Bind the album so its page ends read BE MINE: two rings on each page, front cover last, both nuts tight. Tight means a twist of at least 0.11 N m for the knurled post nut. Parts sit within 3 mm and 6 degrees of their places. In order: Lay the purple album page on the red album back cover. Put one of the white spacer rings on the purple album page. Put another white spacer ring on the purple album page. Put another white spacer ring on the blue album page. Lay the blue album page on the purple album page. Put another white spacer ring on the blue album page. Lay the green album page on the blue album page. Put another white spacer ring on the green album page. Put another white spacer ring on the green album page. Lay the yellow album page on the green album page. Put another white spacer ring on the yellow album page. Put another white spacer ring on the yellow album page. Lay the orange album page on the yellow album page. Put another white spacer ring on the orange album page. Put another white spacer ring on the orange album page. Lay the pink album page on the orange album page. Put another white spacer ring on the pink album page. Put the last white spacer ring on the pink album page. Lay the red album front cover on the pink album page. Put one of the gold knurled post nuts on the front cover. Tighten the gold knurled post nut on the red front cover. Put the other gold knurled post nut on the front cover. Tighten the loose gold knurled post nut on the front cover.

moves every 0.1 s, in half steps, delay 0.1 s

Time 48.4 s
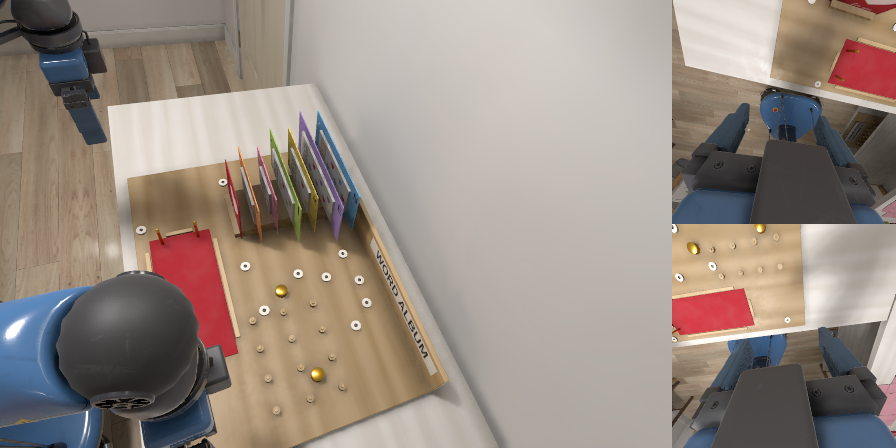C555 R480621270500600500539500408094e403580260 L422621376500600500539500408094e347586360

hold
B502499500
B506495499
B511490498
B517485497
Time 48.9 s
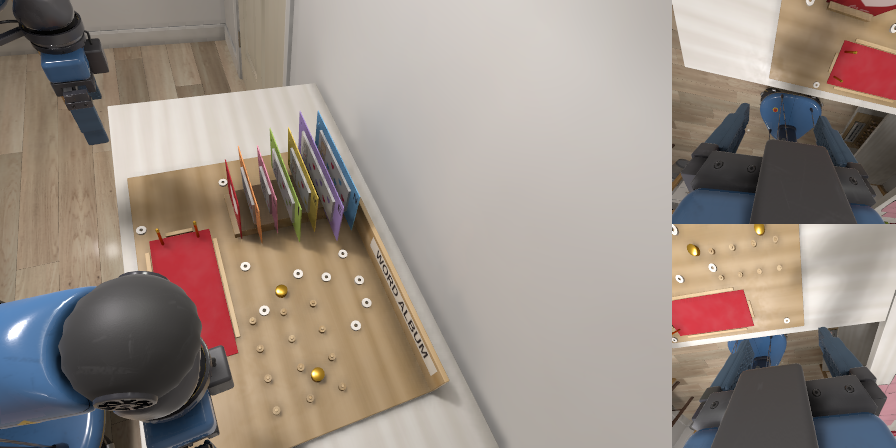C555 R483621269500600500539500408094e406580259 L424621375500600500539500408094e350586359

B522481496
B526477496
B529475496
B531474495
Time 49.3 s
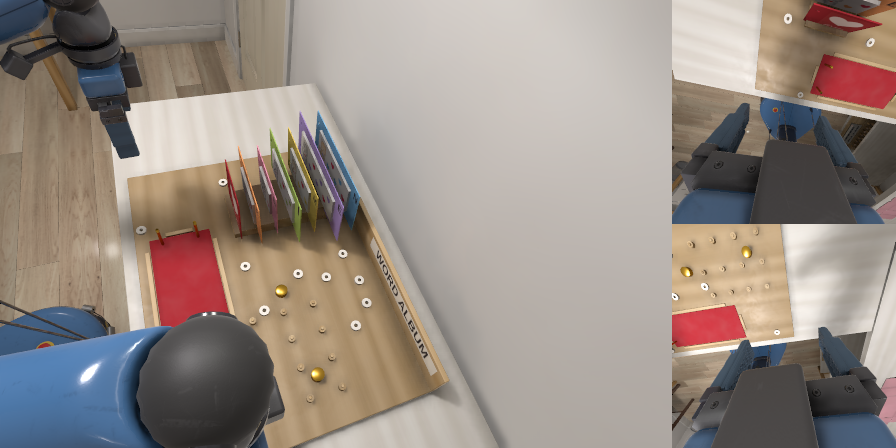C555 R497621262500600500537500407094e420580254 L440621368500600500537500407094e365586354

B531473494
B531472495
B531473495
B529474495
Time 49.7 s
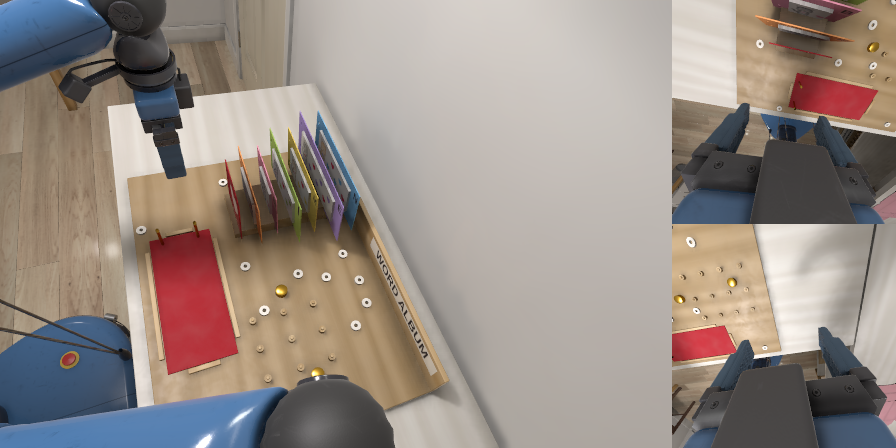C555 R514621254500600500536500407094e437580246 L459621361500600500536500407094e384586347

B526477495
B523480496
B519484497
R495496503 L495498503 B514488498
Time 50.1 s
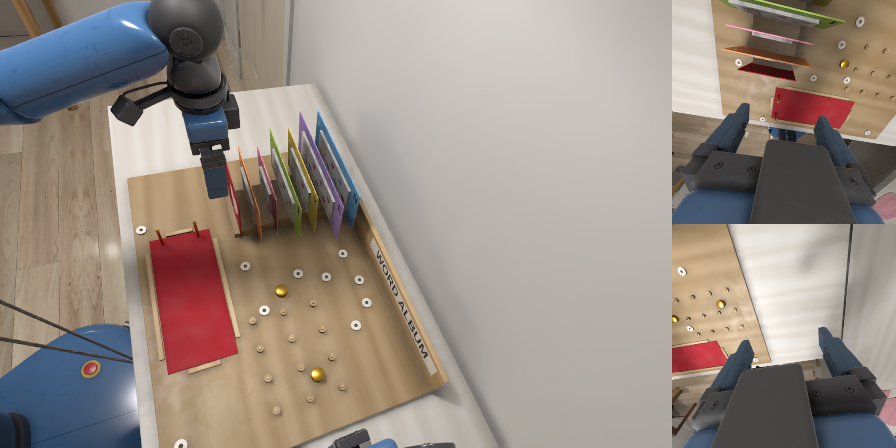C555 R528622246500600500535500406094e450580240 L474622354500600500535500406094e398586342

B508493499
hold
hold
hold
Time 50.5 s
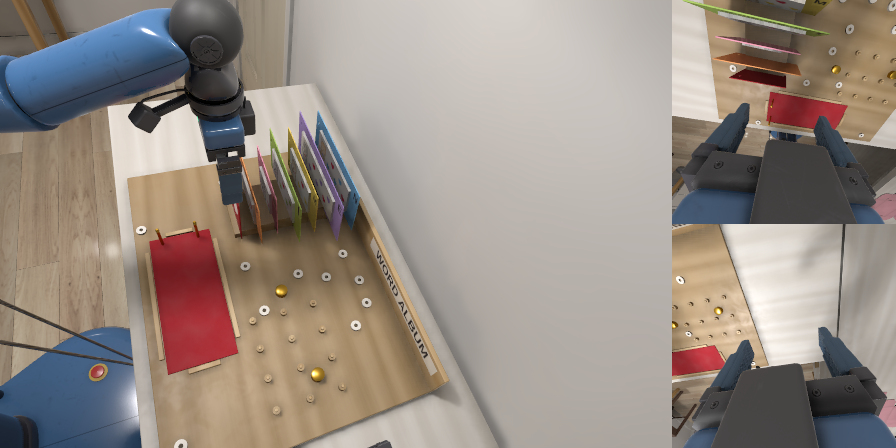C555 R530622245500600500534500406094e452580239 L476622353500600500534500406094e400586341

hold
hold
hold
R503494524510490495460 L498492527501512490460
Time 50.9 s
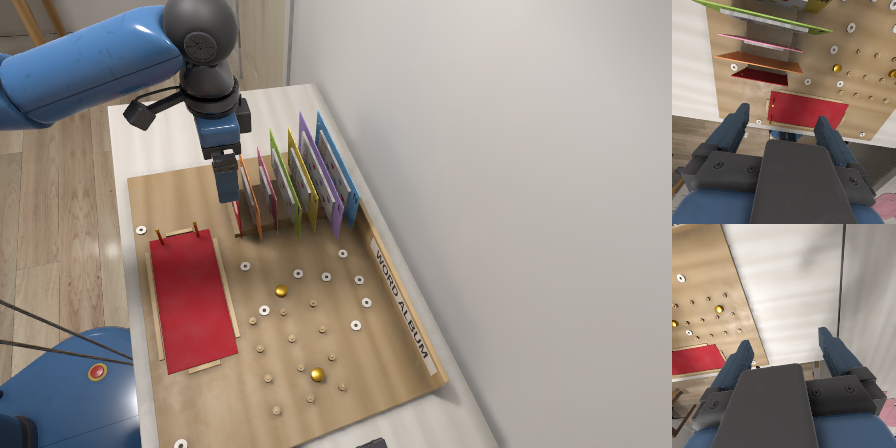C555 R530621245500600500534500406094e452580239 L476621353500600500534500406094e400586341

R502484553520480490460 L488482557502524480460
R501478576525474487460 L481474578502532473460
R501474589530470485500 L479470590502538469460
R500472592535466484500 L480468594502540467460
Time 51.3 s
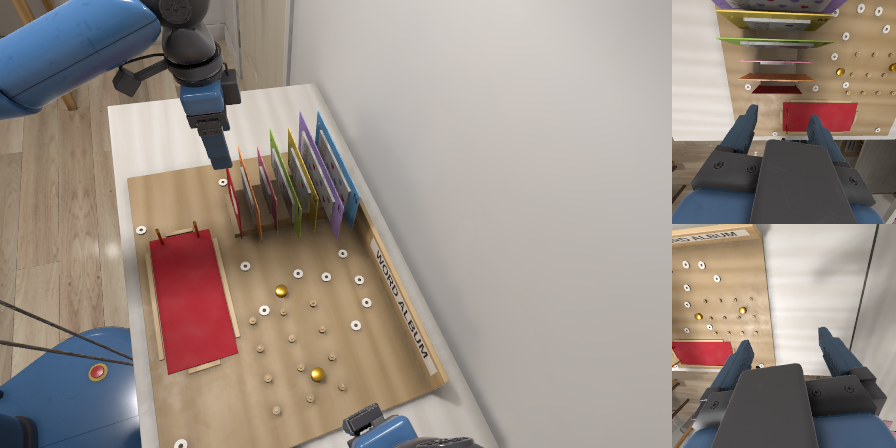C555 R530617261508598519552513416084e450581240 L473616369519598499511497401057e392588344

R502472591535466482460 L483470591504540468468
R505474590535466484460 L489474574505534472500
R504474592537466484468 L490480556504526480500
R502472591537468484500 L495490530503514490500
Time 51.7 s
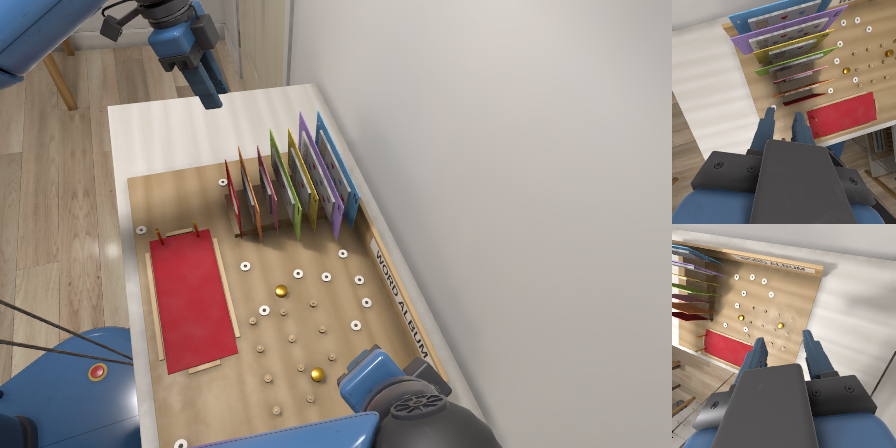C555 R531612279511589543572523435044e448582241 L470611385537593494487499401025e388588346

R498468590535468484500 L498496508501504496500
R499468588535466482500
R499470588535466482500
R496470589535466484500
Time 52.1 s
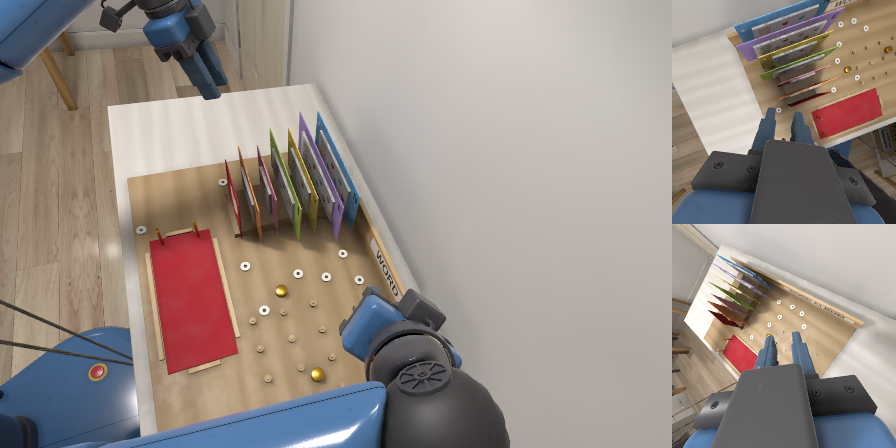C555 R531605302506571571590526466024e451580244 L469610387540591493483500402025e387588347

R497468587535468484500
R497470587535468484500
R498468585535466484500
R496468585533466481500
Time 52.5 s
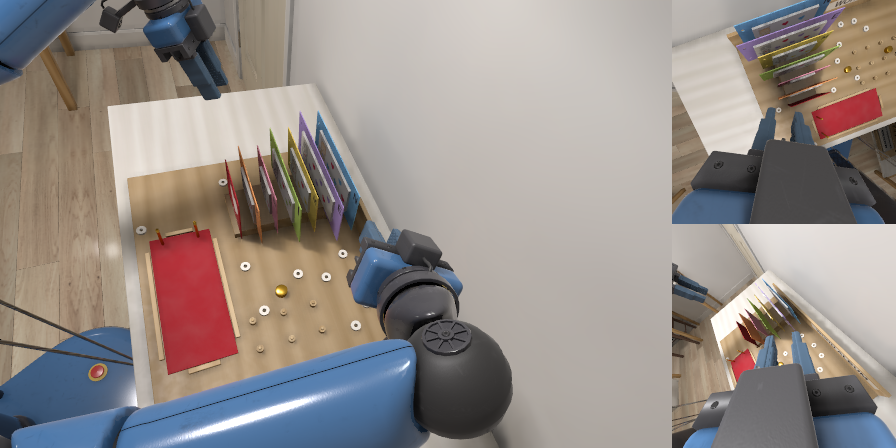C555 R530598321492550587598519498024e458576249 L469610387540591493483500401025e387588347

R494468584533468481500
R494468584535468484500
R495470580532468485500
R496476566528472486500
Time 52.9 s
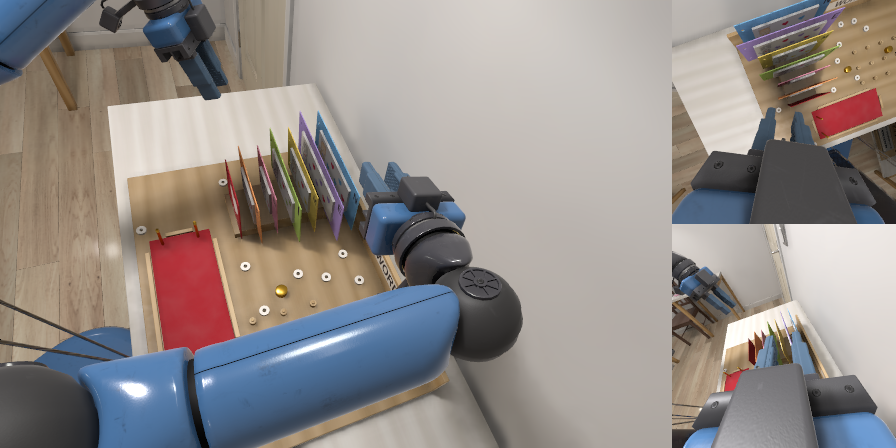C555 R529592338477531592597506522024e466569255 L469610387540591493483500401025e387588347

R497482547520480490500
R496490524510490495500 L500500500
hold
hold
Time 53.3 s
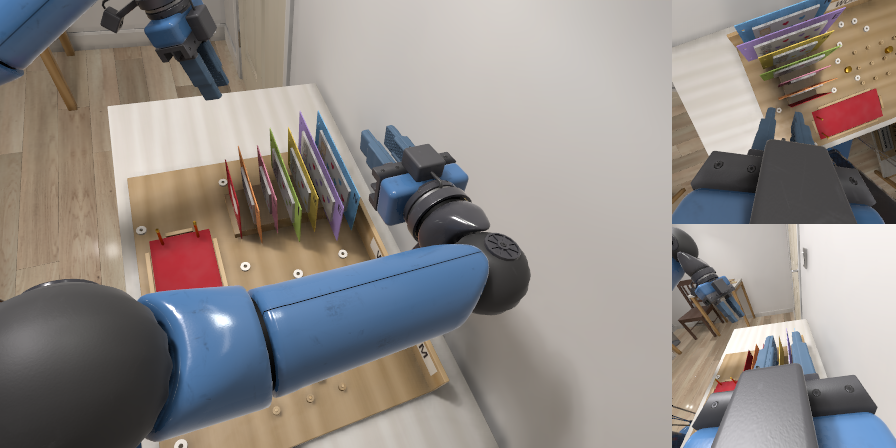C555 R528588347467520592594496535024e476557263 L470610387540591493483500401025e387588347

hold
hold
hold
R502502501 L499502502
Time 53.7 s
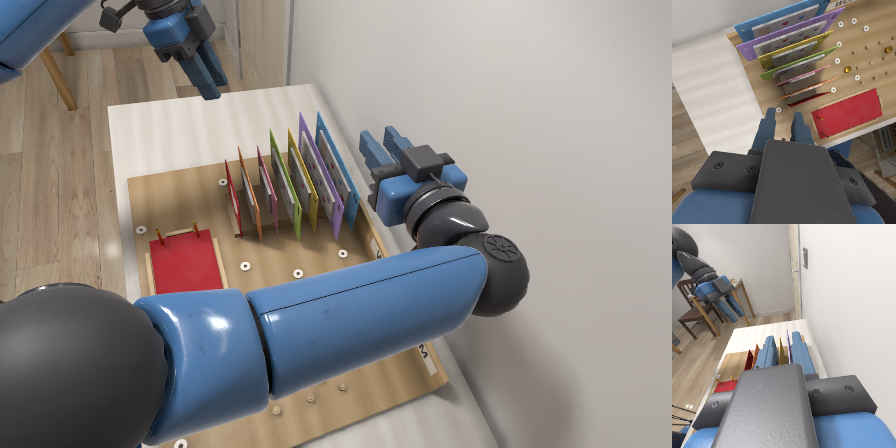C555 R528588346467521592594496535024e476557263 L469610387540591493483500401025e387588347

R500510500e500508500 L500510500e500510500
R500520500e500522500 L500520500e500522500
R498530499e500534500 L498530499e502532501
R500536500e500538500 L500538500e500538500
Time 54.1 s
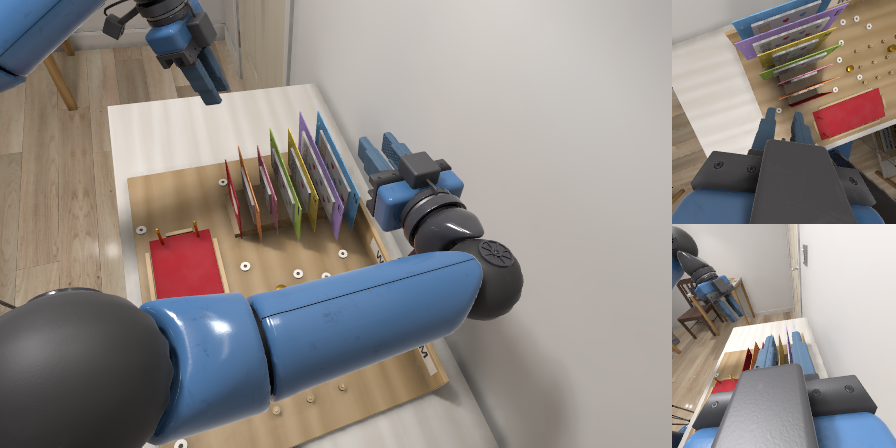C555 R528593347467521592594496535024e476561263 L469615387540591493483500401025e387593347

R500548500e502538501 L500546500e498540499
R500550500e504536501 L500548500e497542497
R500546500e504536501 L500546500e498540499
R500540500e502538501 L500542500e500540500
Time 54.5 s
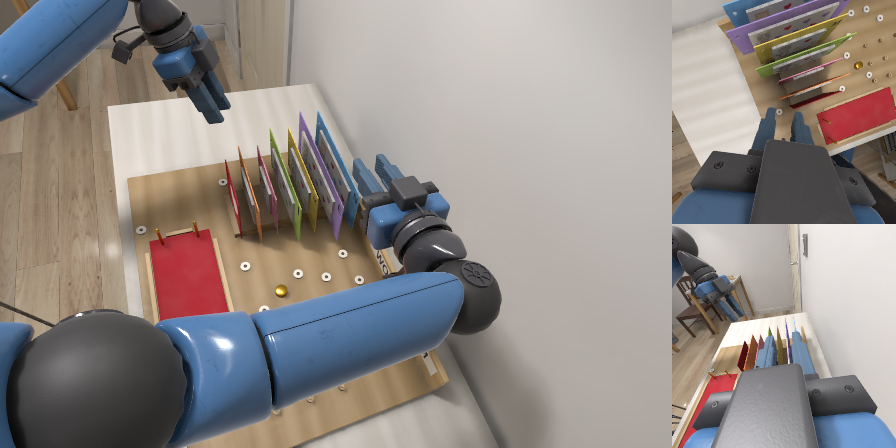C555 R528604347467521592594496535024e476569263 L469625387540591493483500401025e387602347

R500536500e498542499 L498536499e500540500
R500536500e498542499 L498536499e500540500
R500540500e500540500 L500538500e500540500
R500542500e500540500 L500542500e500540500
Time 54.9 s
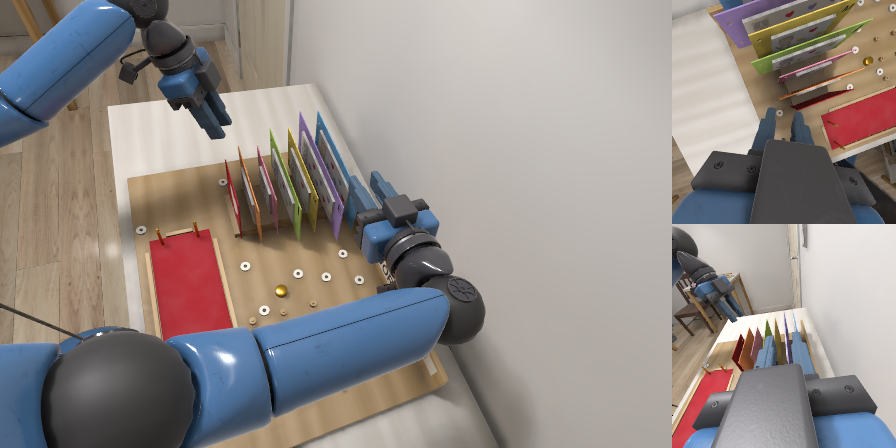C555 R528612347467521592594496535024e476578263 L469634387540591493483500401025e387611347

R500538500e498542499 L500538500e500540500
R500538500e500542500 L500538500e500540500
R500540500e500540500 L500540500e500540500
R500540500e500540500 L498540499e500540500
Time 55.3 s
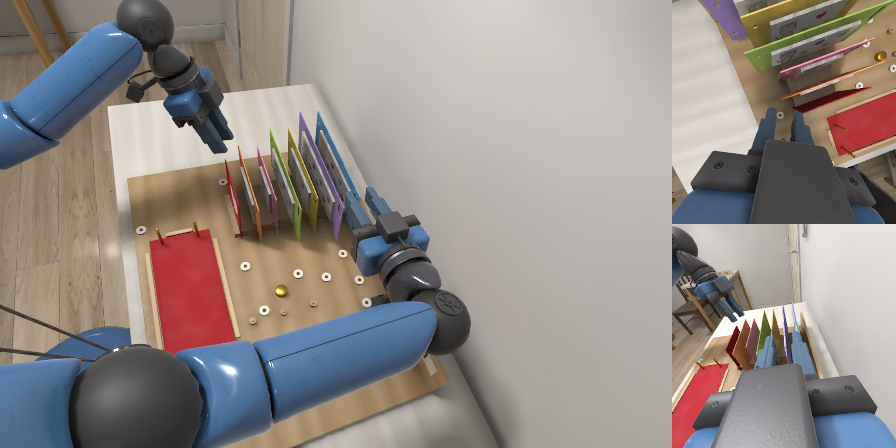C555 R528622347467521592594496535024e476588263 L469643387540591493483500401025e387620347

R500538500e498542499 L498538499e500540500
R498538499e498542499 L500540500e500540500
R498540499e500540500 L500540500e500540500
R500538500e500540500 L501536498e500540500
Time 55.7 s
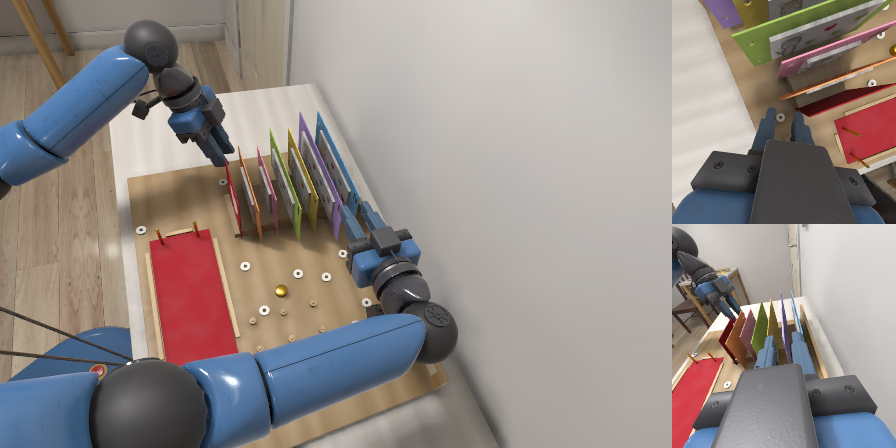C555 R528631347467521592594496535024e476597263 L469653387540591493483500401025e387629347

R500538500e500542500 L500538500e500540500
R501538498e498542499 L500538500e502540501
R500532500e496544499 L500532500e503540503
R500522500e496540499 L500520500e503532503
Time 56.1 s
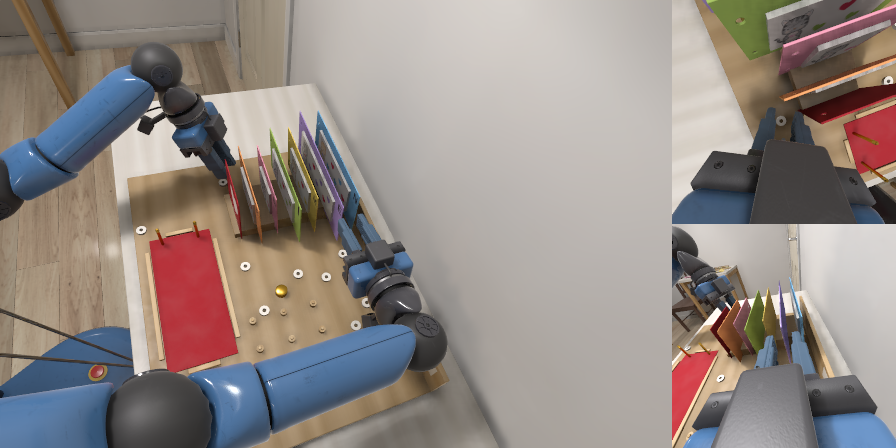C555 R528639347467521592594496535024e476606263 L469661387540591493483500401025e387638347

R498510499e498520499 L500510500e502518501
hold
hold
hold
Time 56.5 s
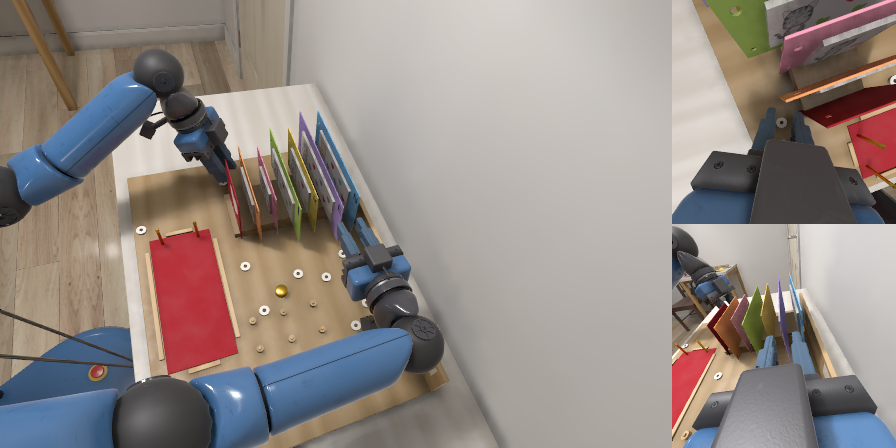C555 R528640347467521592594496535024e476609263 L469662387540591493483500401025e388640347

hold
hold
R492506525 L498512499
R483510547 L496524499
R482510549 L496528501
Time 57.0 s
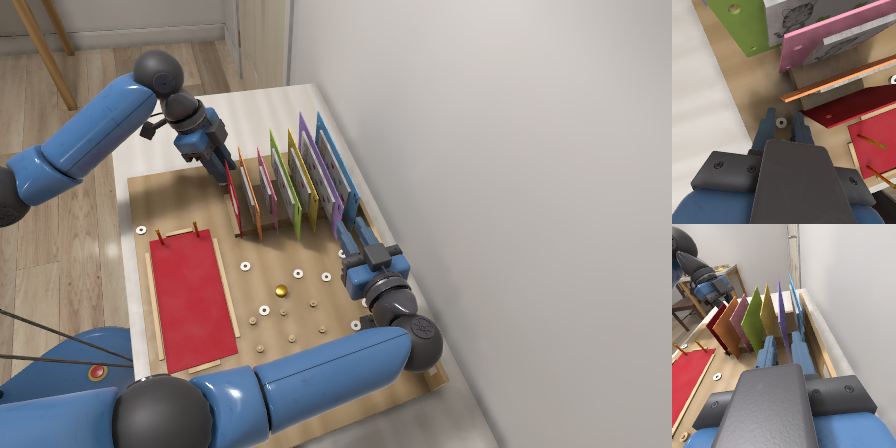C555 R527641350467521592594496535024e476608265 L469664387540591493483500401025e386641346

R486508537500500500476 L496526501
R491504520 L498518499
L500510500
R500500500 L500504500
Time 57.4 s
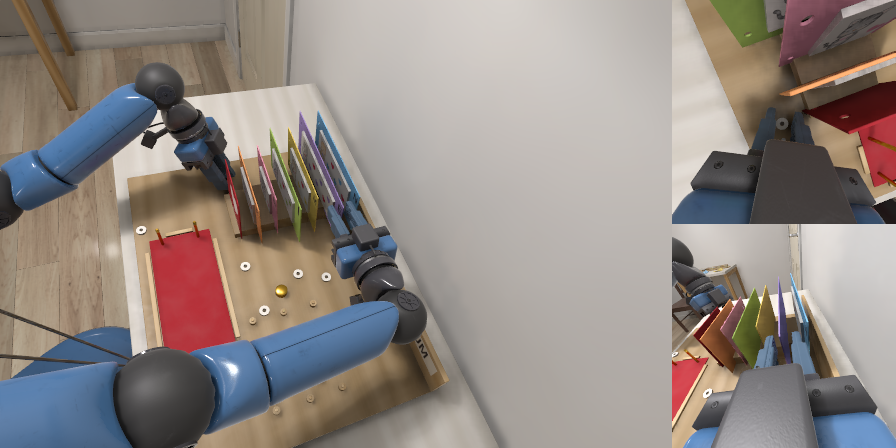C555 R524642357467521592594496535024e476606269 L469669387540591493483500401025e385641345

hold
hold
L500500500500500500475
hold
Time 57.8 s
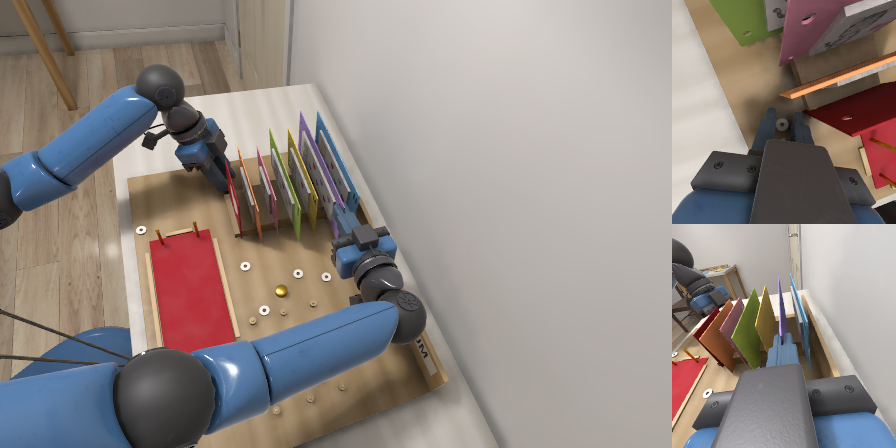C555 R524643357467521592594496535001e476605269 L469669387540591493483500401025e385641345

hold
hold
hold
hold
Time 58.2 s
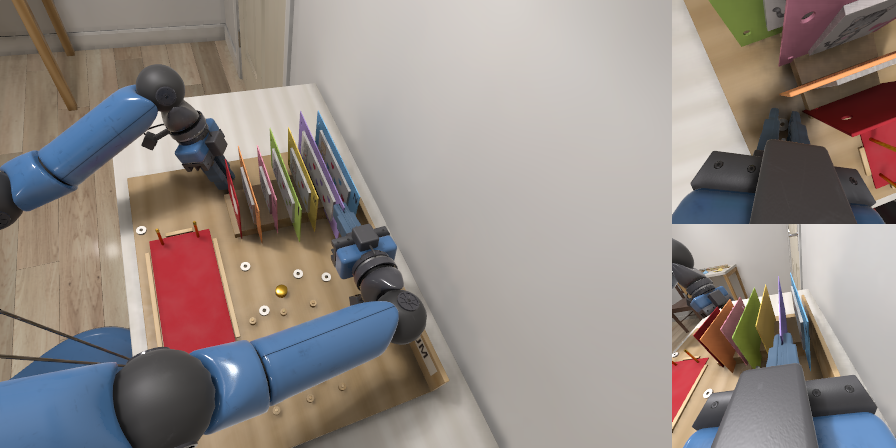C555 R524642357467521592594496535001e476605269 L469669387540591493483500401017e385641345

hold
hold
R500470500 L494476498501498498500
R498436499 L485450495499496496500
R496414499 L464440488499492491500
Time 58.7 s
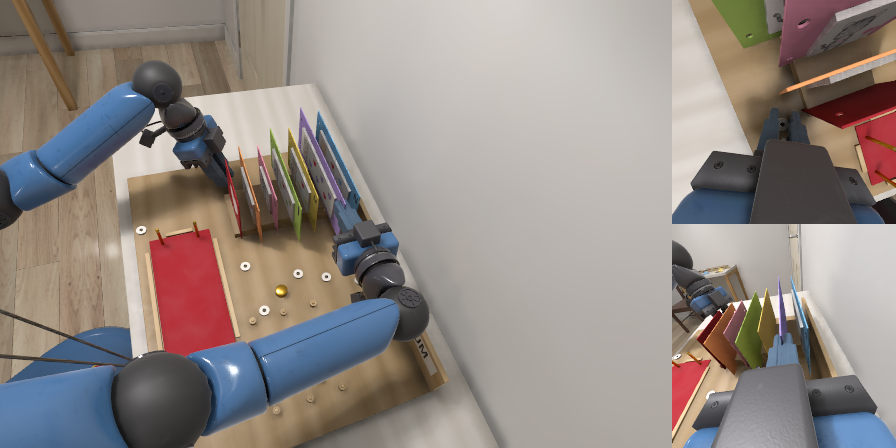C555 R524636357467521592594497535001e474609267 L467664387542591494484501401017e384641345

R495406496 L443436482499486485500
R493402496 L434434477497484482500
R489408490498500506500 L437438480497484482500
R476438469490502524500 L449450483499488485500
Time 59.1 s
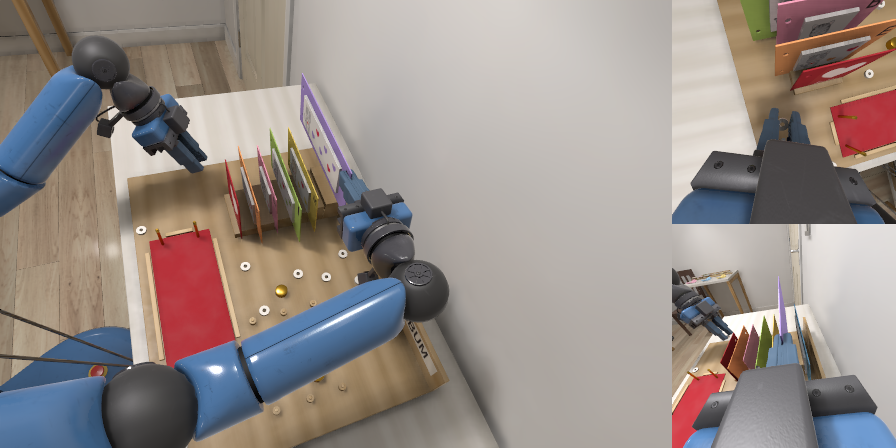C555 R523615356467522592594498535001e471612266 L454649383553585498496501400017e374642337

R463474446483506541500 L462462488499492489500
R456498435479506546500 L481480494499494496500
R454506433478504548500 L495494496
R454510433478504550500
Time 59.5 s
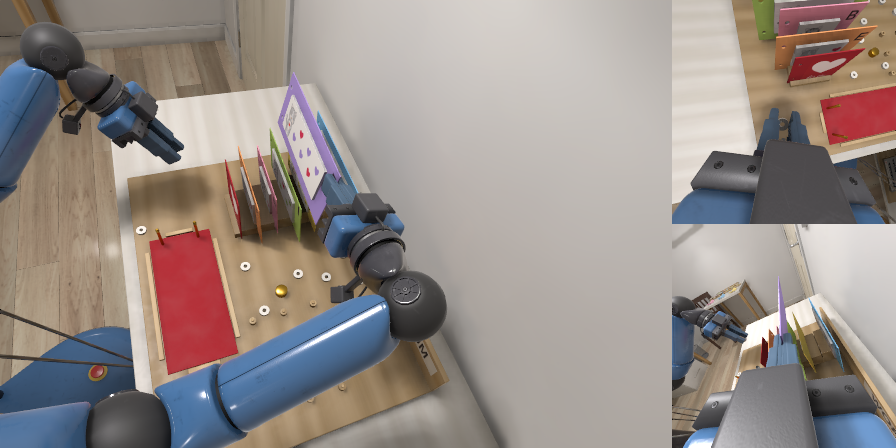C555 R514612342463524590590533528001e465620259 L449644381557582501501500400017e370642333

R454510435478504550500
R454508435478504550500
R454508435478504550500
R454512433478506550500
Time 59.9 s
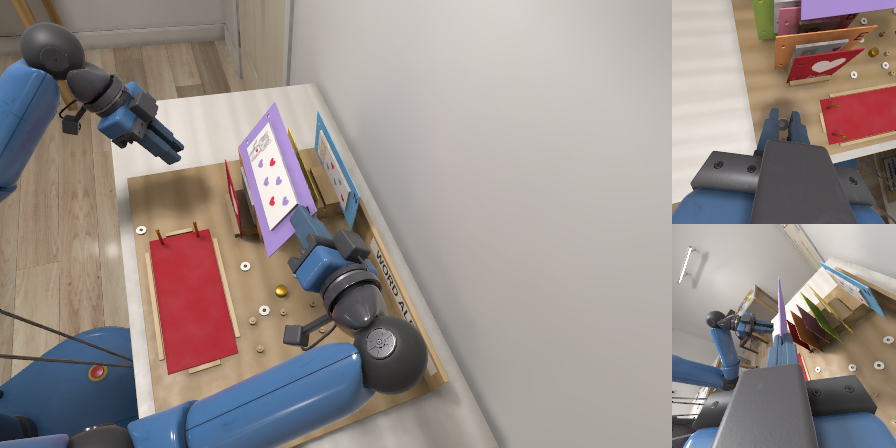C555 R504614328458525587572568515001e458627252 L449644381557582500501500400017e370642333

R452514434478504550500
R451522436478504550500
R448532439476504549500
R444548444478504548500
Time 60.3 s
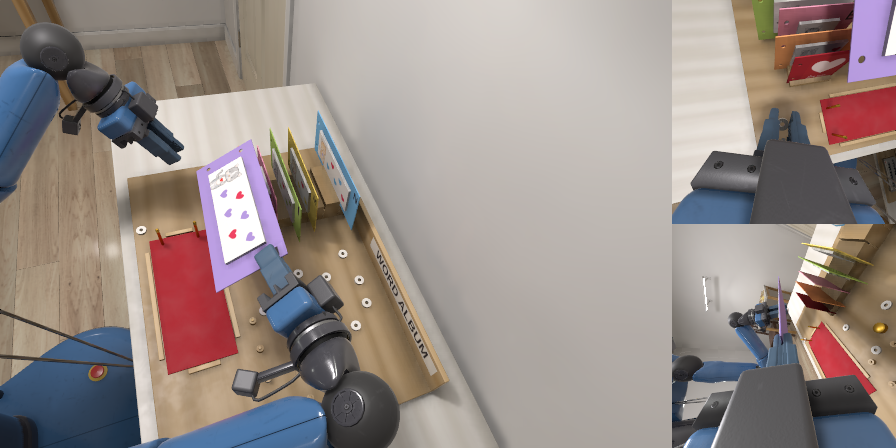C555 R493619314452524584542591498001e448633245 L449644381557582500501500400017e370642333

R443564450479504546500
R444576459481504540500
R449580469485502533500
R464572480491502522500
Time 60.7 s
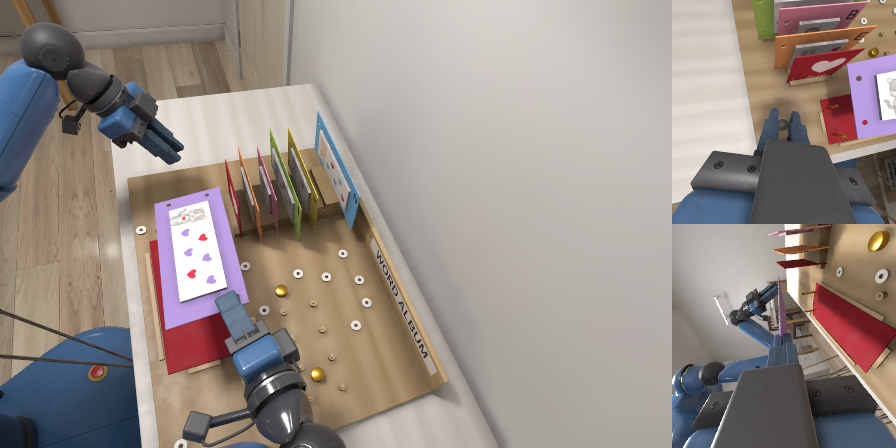C555 R480635304448521583512598483001e434639240 L449644381557582501501500400017e370642333

R480556489494500511500
R492530498
R498508499
R500500500500500500500
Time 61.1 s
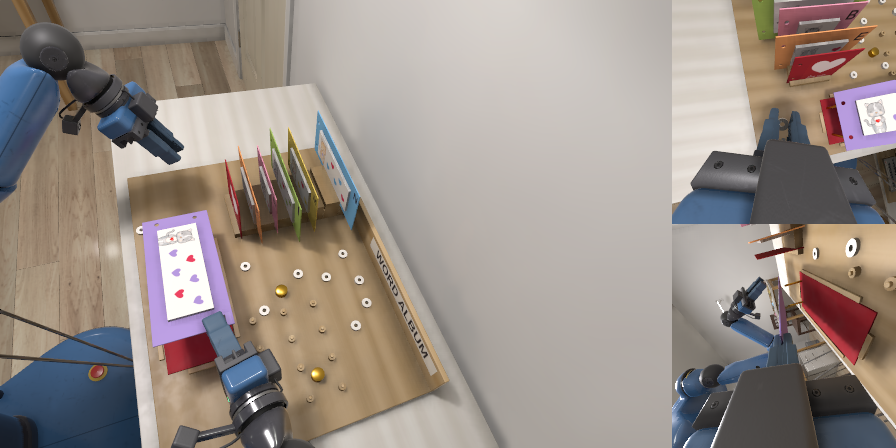C555 R478642303447520582507598480001e431640239 L449644381557582501501500400017e370642333

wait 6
L499500502
hold
L497498501
hold
